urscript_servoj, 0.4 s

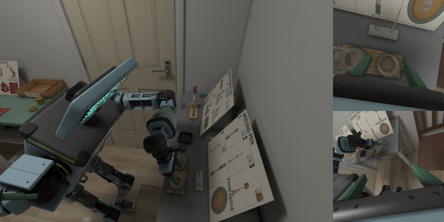R joints 122 135 -35 130 -26 79 8, 219 -377 325, 61 49 -62, 29 -87 -40, 110. L joints 129 10 -88 100 -110 93 91, 530 -23 83, 43 2 -90, 4 -100 0, 76. Torso joints 309. Base. Camera 615 -440 782, -22 75 -62, 97 24 -5
servoj([2.1214, 2.3626, -0.6147, 2.2769, -0.4486, 1.3855, 0.1346]) # right
rq_move(0) # right
servoj([2.2497, 0.1746, -1.5310, 1.7441, -1.9119, 1.6267, 1.5940]) # left
rq_move(79) # left
set_torso([0.309])
set_base([0.000, 0.000, 0.0000])

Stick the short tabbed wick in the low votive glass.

servoj([2.2681, 0.2982, -1.4682, 1.6533, -1.8121, 1.5420, 1.1418]) # left
rq_move(174) # left
